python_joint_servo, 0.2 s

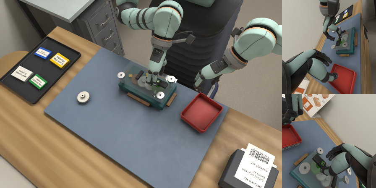R joints 37 0 -49 108 45 -135 106, 393 56 948, 0 0 -100, 100 4 0, 32, tips 13 17 104, 18 61 105, 3 61 105. L joints 14 62 -20 138 78 -82 40, 351 211 974, 0 0 -100, -77 64 0, 33, tips 13 -17 104, 18 -62 106, 3 -62 105. Torso joints 314. Base. Camera 734 285 1558, -37 -34 -86, -55 83 -10
right.servo_j([0.638, 0.002, -0.847, 1.882, 0.782, -2.360, 1.845])
right.gripper.move(0.032)
right.move_thumb(0.013, 0.017, 0.104)
right.move_index(0.018, 0.061, 0.105)
right.move_middle(0.003, 0.061, 0.105)
left.servo_j([0.245, 1.078, -0.340, 2.402, 1.369, -1.431, 0.694])
left.gripper.move(0.033)
left.move_thumb(0.013, -0.017, 0.104)
left.move_index(0.018, -0.062, 0.106)
left.move_middle(0.003, -0.062, 0.105)
torso.move(0.314)
base.move(0.000, 0.000, 0.000)

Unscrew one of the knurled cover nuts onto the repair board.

right.servo_j([0.633, 0.008, -0.877, 1.850, 0.750, -2.327, 1.878])
right.move_thumb(0.013, 0.017, 0.105)
right.move_index(0.018, 0.061, 0.106)
right.move_middle(0.003, 0.062, 0.105)
left.servo_j([0.246, 1.076, -0.342, 2.401, 1.368, -1.431, 0.694])
left.move_index(0.018, -0.062, 0.105)
base.move(0.000, 0.000, 0.001)
